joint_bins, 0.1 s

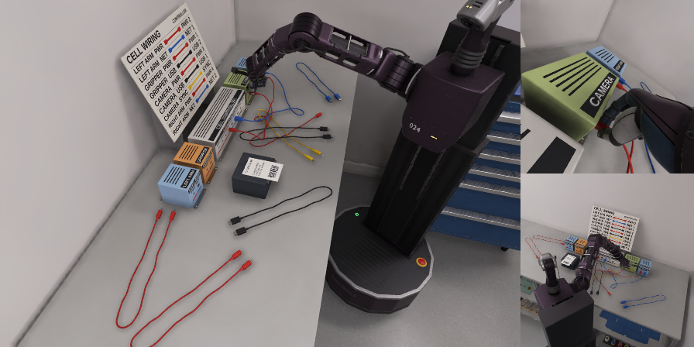R joints 125 42 129 81 -28 31 -64, 221 -663 55, 8 -13 -99, -84 -54 0, 6, tips 10 29 104, 17 47 105, 7 48 105, -9 36 47, -18 35 43. Torso joints 633. Base. Camera 993 238 831, -45 -51 -73, -74 67 0

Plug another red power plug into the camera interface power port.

127 129 129 125 128 130 127 0 128 128 128 128 128 128 128 128 128 128 128 128 128 128 128 128 128 128 128
